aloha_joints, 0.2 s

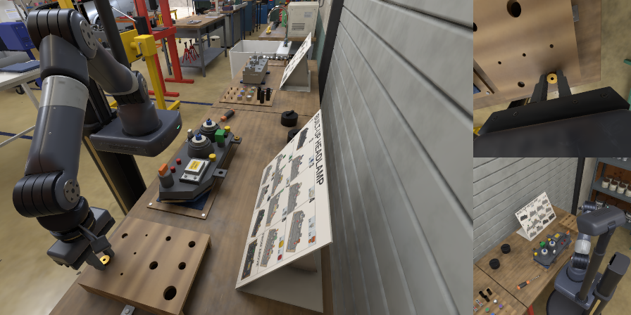R joints 68 58 61 0 61 -66, 277 -529 925, 0 0 -100, -3 -100 0, 21. Torso joints 561. Base. Camera 649 -701 1417, -20 76 -63, 97 23 -3
[1.182, 1.006, 1.066, 0.002, 1.071, -1.155, 0.19, 0.561, 0.000, 0.000, 0.000]

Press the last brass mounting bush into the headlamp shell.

[1.181, 0.984, 1.065, 0.002, 1.095, -1.154, 0.00, 0.561, 0.000, 0.000, 0.000]
